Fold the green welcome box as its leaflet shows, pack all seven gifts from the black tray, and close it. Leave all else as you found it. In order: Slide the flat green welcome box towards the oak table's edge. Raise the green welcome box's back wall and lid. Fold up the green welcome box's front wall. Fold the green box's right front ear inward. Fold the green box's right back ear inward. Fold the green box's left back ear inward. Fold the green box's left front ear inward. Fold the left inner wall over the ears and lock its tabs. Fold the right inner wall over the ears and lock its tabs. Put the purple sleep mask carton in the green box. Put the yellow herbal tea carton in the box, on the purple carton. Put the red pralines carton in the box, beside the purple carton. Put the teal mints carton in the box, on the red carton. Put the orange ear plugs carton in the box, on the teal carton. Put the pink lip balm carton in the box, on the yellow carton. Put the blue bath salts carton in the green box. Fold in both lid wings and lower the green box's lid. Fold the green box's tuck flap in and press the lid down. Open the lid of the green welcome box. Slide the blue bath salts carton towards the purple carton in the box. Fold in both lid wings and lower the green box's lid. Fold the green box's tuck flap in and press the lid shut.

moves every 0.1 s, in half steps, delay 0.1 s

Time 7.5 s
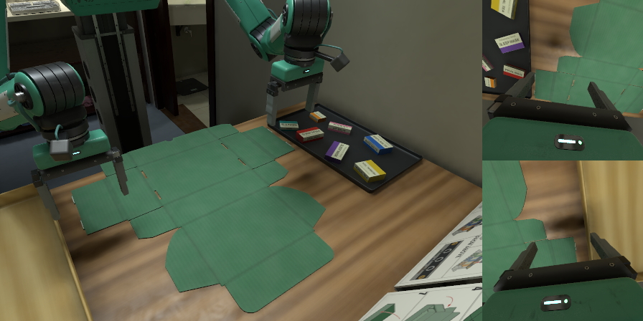C536 R437608351510598486418500443110e359589406 L534590409500600500420500441110e524571494

hold
hold
L498500500
R499498504e500492502 Le500492500
Re499486504 Le498486502
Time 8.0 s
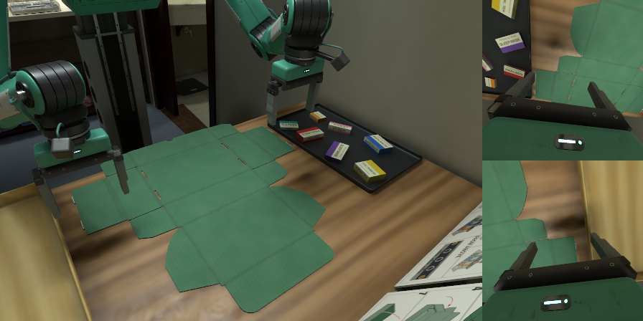C536 R437608351510598486418500443110e359589406 L534590409500600500420500441110e524570494

R498500502e497478507 Le497480505
Re498474509 Le493478505
Re498468509 L500500502e493474505
Re498466511 Le493472505
Re498466511 Le493470505
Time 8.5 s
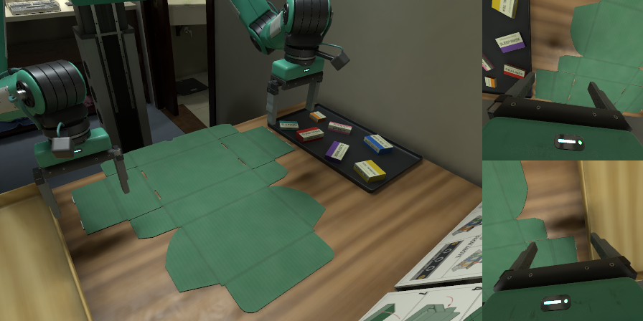C536 R437608352510598486418500443110e357582409 L534590409500600500420500440110e523564496

Re498464511 Le493468505
Re499466508 Le492470503
Re499468506 Le492472503
R498498502e501474506 L498496502e494476501
R498496502e503480504 Le496482499
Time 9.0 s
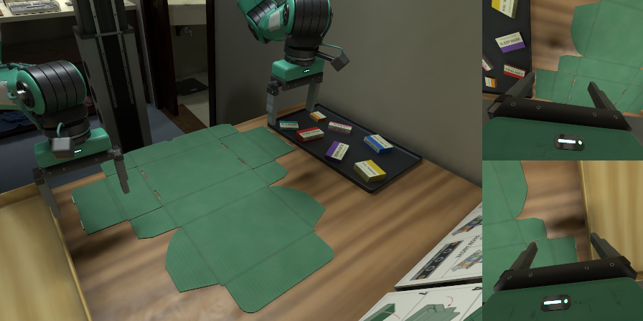C536 R437608352510598486418500443110e356574411 L534590409500600501420500441110e521557498

Re502488502
hold
hold
R500504500500500500460 L501506504498500498460
R505540495500500500460 L510546523493500495460
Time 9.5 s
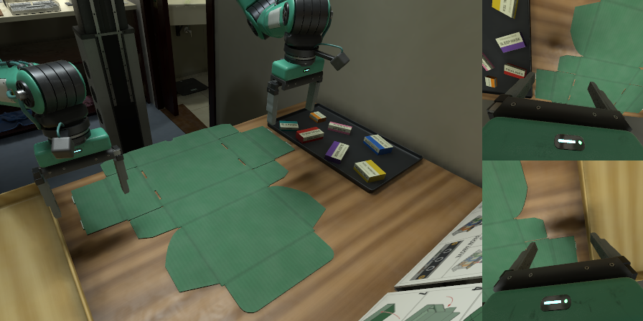C536 R437608352510598486418500443110e356572412 L534590409500600500420500441110e520556499

R509576492500498500460 L520590543488502492460
R508580497498498500460 L527614556484504489460
R500562502498500500460 L526614554482504489460
R497552505500500500460 L520602541486502490460
R495548505500500500469 L511588528491500494473
